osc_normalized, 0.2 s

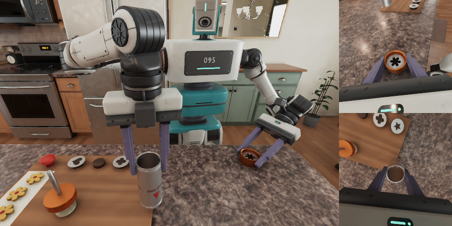R 519 -273 152, 1 0 -100, -2 100 0, 54. L 403 77 21, 23 -76 -61, -96 -29 0, 65. Base. Camera 783 -273 411, -88 15 -45, 17 99 0

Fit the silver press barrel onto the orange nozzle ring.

[-0.107, 0.314, 0.036, -0.002, 0.013, 0.198, 0.31, 0.000, 0.000, 0.000, 0.000, 0.000, 0.000, 0.14, 0.000, 0.000, 0.000]
